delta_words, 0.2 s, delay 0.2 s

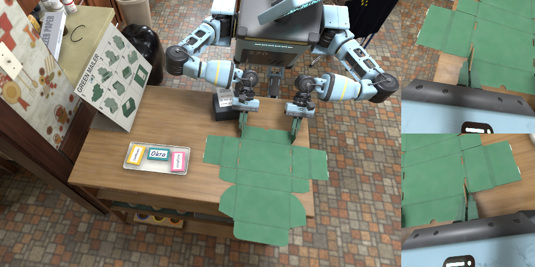R 166 969 620, -10 75 -65, -99 0 16, 2. L 389 970 586, -11 75 -65, -99 0 16, 2. Base. Camera 1879, -1 86 52, 100 2 0

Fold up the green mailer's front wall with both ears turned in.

R left 7 up 9 near 23 tipaway 26 tipright 4 close 2 L left 3 up 10 near 25 tipaway 26 ccw 1 tipright 4 close 2 B500500500
